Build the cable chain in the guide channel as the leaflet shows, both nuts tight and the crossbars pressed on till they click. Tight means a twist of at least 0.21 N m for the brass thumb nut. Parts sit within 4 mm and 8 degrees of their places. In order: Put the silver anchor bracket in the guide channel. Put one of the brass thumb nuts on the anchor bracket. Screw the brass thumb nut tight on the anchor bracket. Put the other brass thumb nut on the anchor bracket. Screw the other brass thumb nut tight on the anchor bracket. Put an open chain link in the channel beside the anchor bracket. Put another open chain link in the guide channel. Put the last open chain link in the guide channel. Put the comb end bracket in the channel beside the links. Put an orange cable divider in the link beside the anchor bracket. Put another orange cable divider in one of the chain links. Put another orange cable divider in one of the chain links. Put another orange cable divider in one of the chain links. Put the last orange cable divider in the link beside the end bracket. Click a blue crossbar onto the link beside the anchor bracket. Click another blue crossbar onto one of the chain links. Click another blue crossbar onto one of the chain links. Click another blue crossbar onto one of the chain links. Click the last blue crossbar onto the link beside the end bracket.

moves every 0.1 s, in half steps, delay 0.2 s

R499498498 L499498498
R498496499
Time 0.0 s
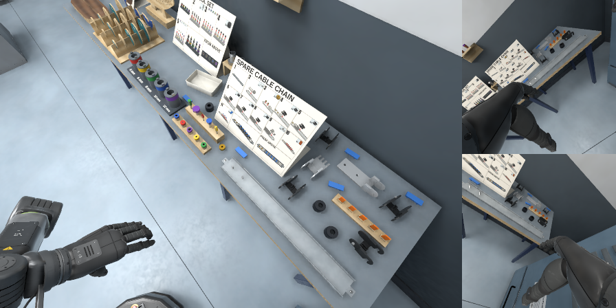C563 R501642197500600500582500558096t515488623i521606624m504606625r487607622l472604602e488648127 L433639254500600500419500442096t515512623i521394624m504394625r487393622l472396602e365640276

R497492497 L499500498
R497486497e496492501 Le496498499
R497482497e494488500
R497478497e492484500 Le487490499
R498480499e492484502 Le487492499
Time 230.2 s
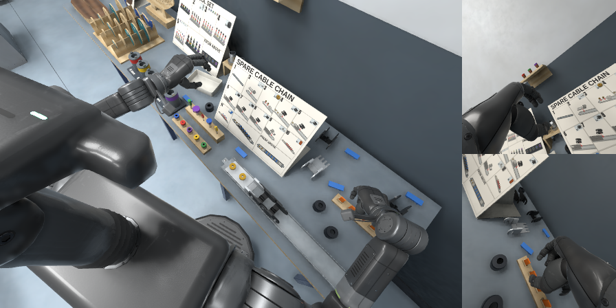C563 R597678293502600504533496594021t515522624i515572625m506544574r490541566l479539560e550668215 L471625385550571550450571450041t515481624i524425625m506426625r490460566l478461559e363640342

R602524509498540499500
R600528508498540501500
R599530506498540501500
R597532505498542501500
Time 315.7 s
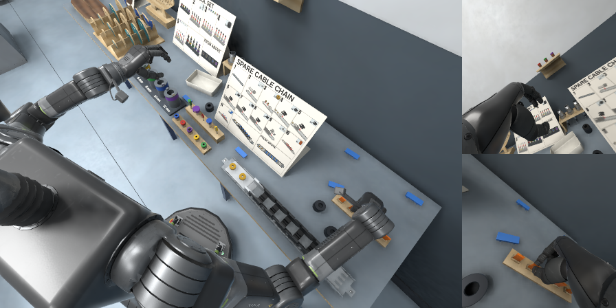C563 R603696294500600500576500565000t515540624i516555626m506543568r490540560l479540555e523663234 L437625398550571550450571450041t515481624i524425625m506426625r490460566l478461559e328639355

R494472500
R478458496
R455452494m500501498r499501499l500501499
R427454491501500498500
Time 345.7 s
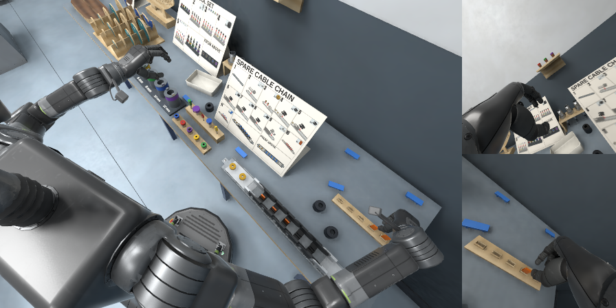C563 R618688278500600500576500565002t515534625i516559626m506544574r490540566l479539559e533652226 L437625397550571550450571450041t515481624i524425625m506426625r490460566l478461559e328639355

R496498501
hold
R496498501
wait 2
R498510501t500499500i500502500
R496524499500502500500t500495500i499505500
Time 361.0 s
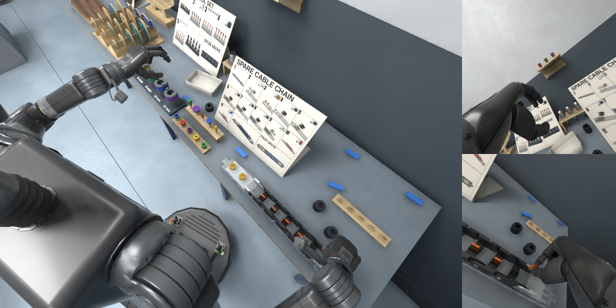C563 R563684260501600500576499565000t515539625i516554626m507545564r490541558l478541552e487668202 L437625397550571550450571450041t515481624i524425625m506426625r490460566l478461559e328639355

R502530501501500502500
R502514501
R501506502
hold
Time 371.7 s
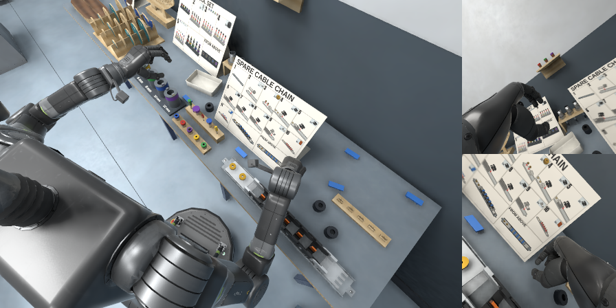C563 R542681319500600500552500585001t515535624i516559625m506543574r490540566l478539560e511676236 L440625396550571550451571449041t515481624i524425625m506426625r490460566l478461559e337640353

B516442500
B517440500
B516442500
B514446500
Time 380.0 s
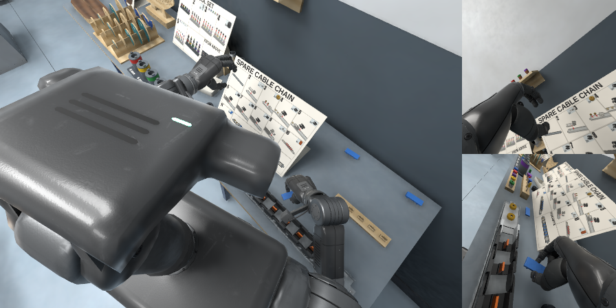C563 R540687305500600502464498593008t515530624i516561625m506545563r490543556l478542550e555676216 L492625384550571550450571450041t515481624i524425625m506426625r490460566l478461559e383639341

R433506506498460501500e500506539
R464514504500474500500
R488518501500488500500
R500512500
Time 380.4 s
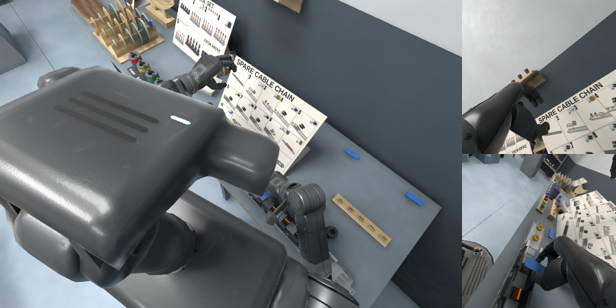C563 R522688306500600500437500577008t515530624i516561625m506545563r490543556l478542550e554677224 L492625384550571550450571450041t515481624i524425625m506426625r490460566l478461559e383639341

R504506499
hold
Rt503519494
hold
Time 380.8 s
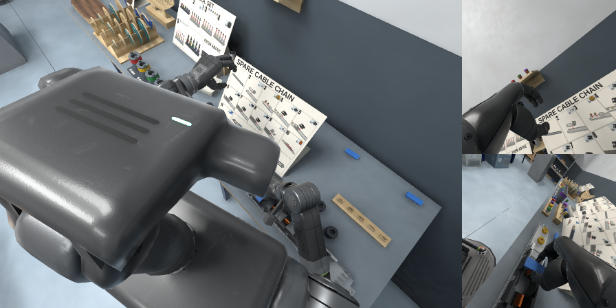C563 R522690306501600500434500575008t515530624i516561625m506545563r490543556l478542550e554677223 L492625384550571550450571450041t515481624i524425625m506426625r490460566l478461559e383639341

hold
R502500499501500502500
R502502501499500502500
R504506501499502502500
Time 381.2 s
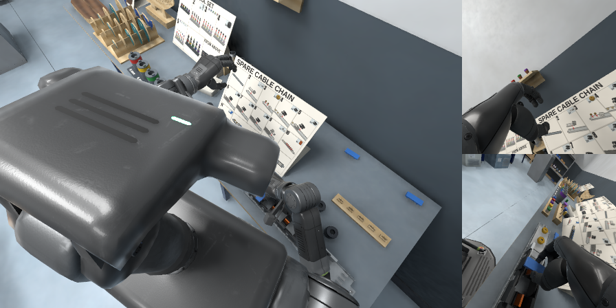C563 R522690306500600500434500575008t515530624i516561625m506545563r490543556l478542550e554677223 L492625384550571550450571450041t515481624i524425625m506426625r490460566l478461559e383639341

R504510501499502502500
R504512499499500502500
R502510499
R502508499
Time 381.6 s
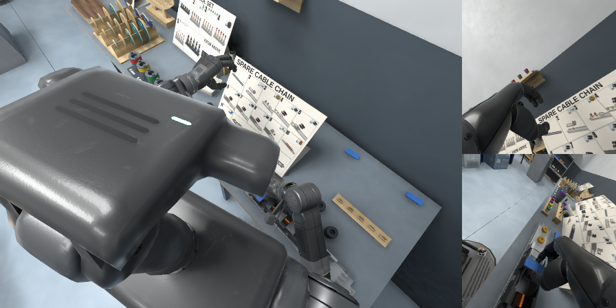C563 R522692306499600499435500576008t515530624i516561625m506545563r490543556l478542550e554677222 L492625384550571550450571450041t515481624i524425625m506426625r490460566l478461559e383639341

R500506500
hold
hold
hold
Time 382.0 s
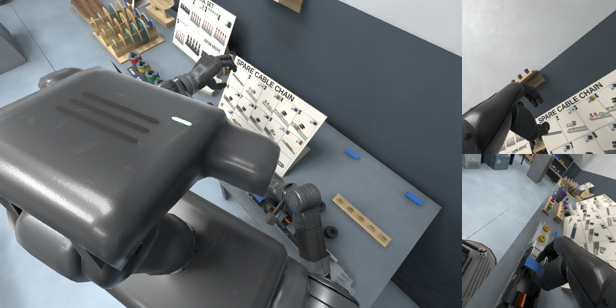C563 R522694307498600499435500576008t515530624i516561625m506545563r490543556l478542550e554677222 L492625384550571550450571450041t515481624i524425625m506426625r490460566l478461559e383639341

R502502499
R502504499
R502508499
R502510499
hold
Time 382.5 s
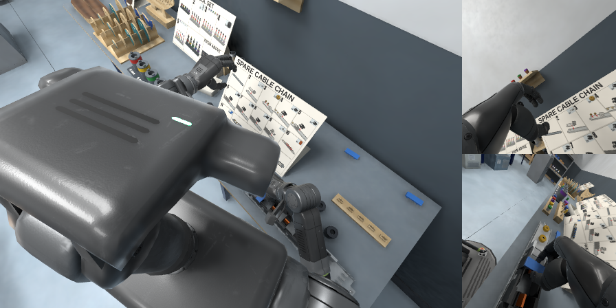C563 R522694307498600499435499576008t515530624i516561625m506545563r490543556l478542550e554677222 L492625384550571550450571450041t515481624i524425625m506426625r490460566l478461559e383639341

R499508498
hold
hold
R502500499500500500500 L502496499
hold
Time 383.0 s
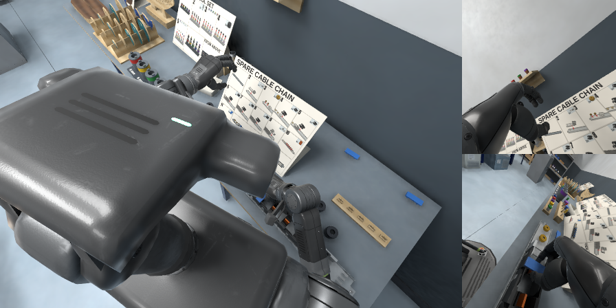C563 R522694306498600500435499576008t515530624i516561625m506545563r490543556l478542550e554677221 L492625384550571550450571450041t515481624i524425625m506426625r490460566l478461559e383639341

Rt504519494i502483494
hold
hold
R502500499
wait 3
R502498499 L502496499
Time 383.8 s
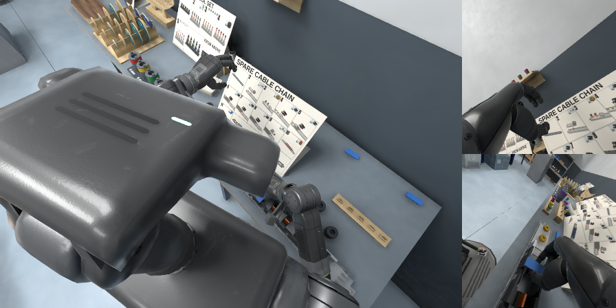C563 R522694306498600500435499576008t516530624i515561625m506545563r490543556l478542550e554677221 L492624384550571550450571450041t515481624i524425625m506426625r490460566l478461559e384639341

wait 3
Rt502515496i502487496
Rt501505499i501495499
Rt500499500i500501500
Rt500499500i500501500
Rt500498500i499502500
Rt501498500i500502500
Rt500494500i500506500m500500502r500499501l500499501
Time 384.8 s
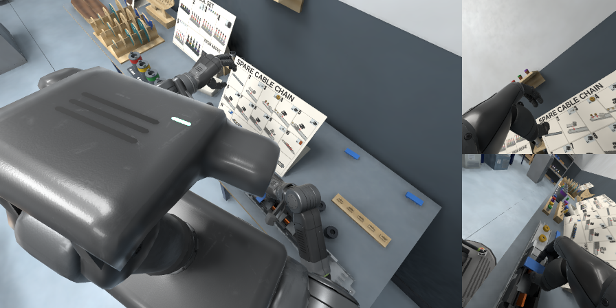C563 R522694306498600500435499576012t516527624i515564626m506545563r490543556l478542550e554677221 L492624384550571550450571450041t515481624i524425625m506426625r490460566l478461559e384639341

Ri500507500m500501504r500499502l501497503
Rt499497500m500499505r500498506l500499504
Rm500498508r500499504l500500505
Rm500497505r500497504l501499505
R500494500m500499504r500499505
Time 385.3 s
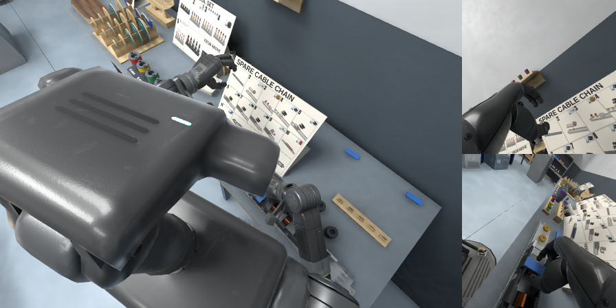C563 R522694306498600500435499576020t515522624i515571626m506545567r490541560l478540554e554677221 L492624384550571550450571450041t515481624i524425625m506426625r490460566l478461559e384639341

R502486501500502500500m500500502l501499503
R517472508500510500500r500501503
R537464515501520502500m500501502
R566470528501530502500
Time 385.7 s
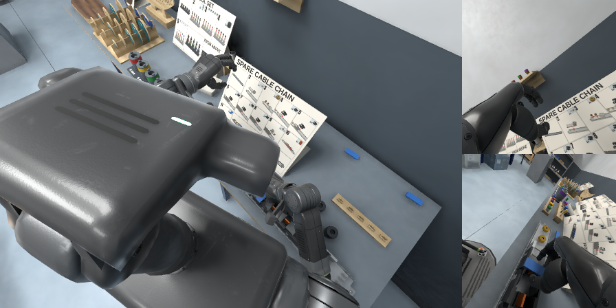C563 R522692307499600499436499577020t515522624i515571626m506543573r490540565l479539559e555677223 L492624384550571550450571450041t515481624i524425625m506426625r490460566l478461559e384639341

R591482537502536501500
R603490542502536501500e515496517
R605494544502536499500
R605496544502536499500
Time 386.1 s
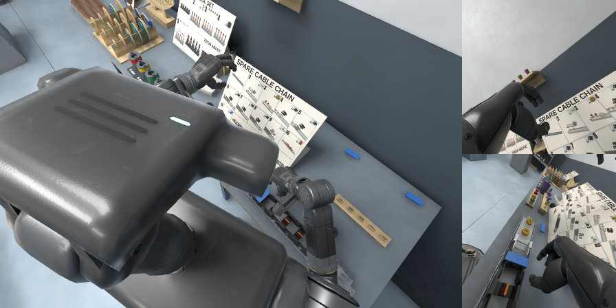C563 R537687313497600501454498589020t515522624i515571626m506544574r490540566l479539560e558676226 L492624384550571550450571450041t515481624i524425625m506426625r490460566l478461559e384639341

R603498542504538499500
R603502542504538499500
R603502542501538498500
R605504544499540498500
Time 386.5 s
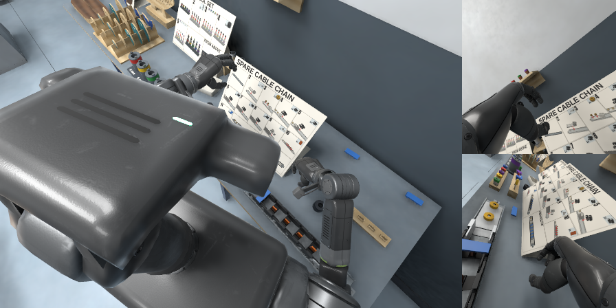C563 R559686322497600503479496598020t515522624i515571626m506544574r490540566l479539560e561675231 L492624384550571550450571450041t515481624i524425625m506426625r490460566l478461559e384639341

R601506545501540498500e506494544
R602506547501542498500
R600508547499542498500
R601508549498542499500
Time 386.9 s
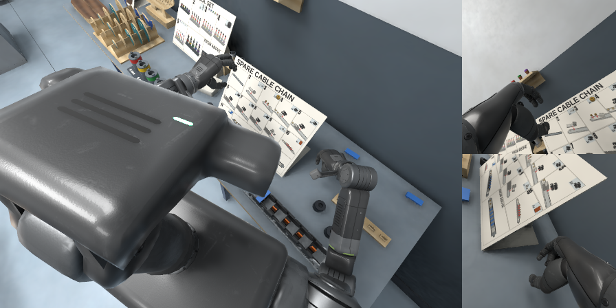C563 R581688332499600504508496600020t515522624i515571626m506544574r490540566l479539560e564673240 L492624384550571550450571450041t515481624i524425625m506426625r490460566l478461559e384639341

R599508550498542499500
R597508552498544499500
R595508553498544499500
R589508550498544499500
